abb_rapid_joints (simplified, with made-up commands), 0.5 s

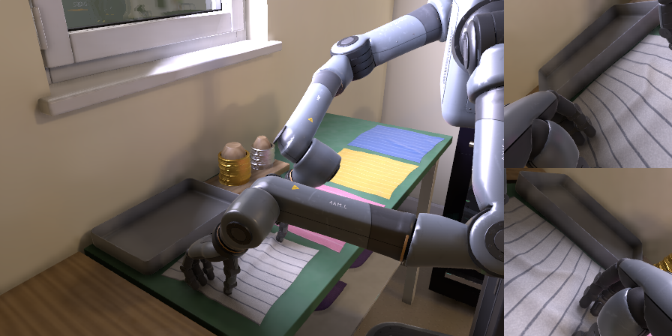R joints 74 -6 -89 63 -141 81 -73, 444 201 800, -1 -1 -100, 98 -22 0, 29, tips 17 24 124, 26 69 124, 6 70 124, -15 71 121. L joints -10 37 2 107 46 -59 -15, 489 391 801, 0 -1 -100, -95 32 -1, 38, tips 17 -20 124, 26 -74 125, 6 -74 125, -15 -74 121. Torso joints 689. Base. Camera 182 950 1344, 34 -84 -43, -93 -36 -3
T_ROB_R: MoveAbsJ [74.4,-5.9,-89.0,62.6,-141.5,81.0,-73.4], v10, fine, tool0;
T_ROB_R: g_MoveTo 28.8;
T_ROB_R: Set_thumb [16.9,24.3,123.6];
T_ROB_R: Set_index [25.6,69.3,124.4];
T_ROB_R: Set_middle [5.6,70.0,124.3];
T_ROB_R: Set_ring [-14.7,70.5,121.1];
T_ROB_L: MoveAbsJ [-10.4,36.5,2.0,106.9,46.5,-58.6,-15.4], v10, fine, tool0;
T_ROB_L: g_MoveTo 37.8;
T_ROB_L: Set_thumb [16.9,-19.6,123.6];
T_ROB_L: Set_index [26.0,-73.7,124.9];
T_ROB_L: Set_middle [5.6,-74.2,124.6];
T_ROB_L: Set_ring [-15.0,-74.2,121.3];
Set_torso [689.0];
Set_base [0.0,0.0,0.0];

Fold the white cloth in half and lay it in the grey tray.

T_ROB_R: MoveAbsJ [74.2,-6.1,-89.2,62.2,-141.6,80.7,-73.4], v10, fine, tool0;
T_ROB_R: g_MoveTo 29.5;
T_ROB_R: Set_thumb [16.8,23.7,123.8];
T_ROB_R: Set_index [25.7,69.3,124.5];
T_ROB_R: Set_middle [5.6,70.1,123.6];
T_ROB_R: Set_ring [-15.0,70.4,121.1];
T_ROB_L: MoveAbsJ [-10.6,36.3,1.8,106.6,46.3,-58.2,-15.7], v10, fine, tool0;
T_ROB_L: Set_thumb [17.0,-19.1,123.6];
T_ROB_L: Set_index [25.5,-73.8,125.2];
T_ROB_L: Set_middle [5.6,-74.1,124.6];
T_ROB_L: Set_ring [-15.3,-74.2,121.2];
